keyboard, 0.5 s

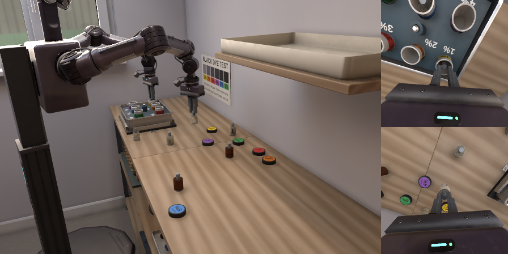R -11 438 1466, 0 100 0, -76 0 65, 12. L -254 465 1881, 0 100 0, -56 0 83, 15. Base. Camera 587, -2 33 94, 100 6 0

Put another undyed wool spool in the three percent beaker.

R> a68 r23 w91 x12
